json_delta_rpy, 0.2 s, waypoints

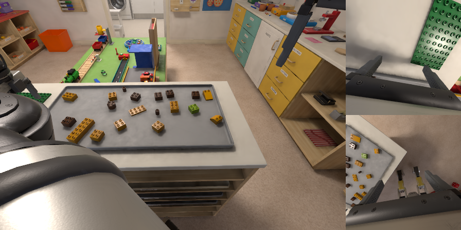R 403 9 317, 0 0 -100, 0 -100 0, 110. L 69 754 36, 1 0 -100, 76 65 1, 110. Base. Head 40 46. Camera 101 52 430, 53 45 -72, 65 -76 0

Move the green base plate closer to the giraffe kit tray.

{"right": {"position": {"x": 0.0, "y": -0.9, "z": 0.3}, "rotation": {"roll": 0.1, "pitch": 0.0, "yaw": 0.0}}, "left": {"position": {"x": 19.7, "y": 23.2, "z": 10.0}, "rotation": {"roll": -0.5, "pitch": 0.4, "yaw": 0.3}}, "base": {"forward": 0.0, "left": -0.1, "turn_left": 0.0}, "head": {"pan": -0.2, "tilt": 0.0}}
